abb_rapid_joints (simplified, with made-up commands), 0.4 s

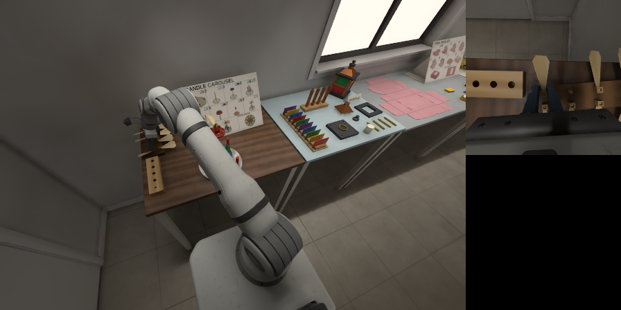R joints -20 59 64 23 55 90, 705 306 67, -4 33 -94, 99 11 0, 15. Torso joints 522. Base. Camera -5 123 728, 59 -22 -78, -36 -93 0
MoveAbsJ [-19.6,59.1,63.5,22.9,55.4,90.3], v10, fine, tool0;
g_MoveTo 15.0;
Set_torso [522.2];
Set_base [0.0,0.0,0.0];

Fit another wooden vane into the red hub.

MoveAbsJ [-19.4,60.4,64.3,24.1,53.2,88.9], v60, fine, tool0;
g_MoveTo 22.7;
Set_base [-0.2,0.0,0.0];
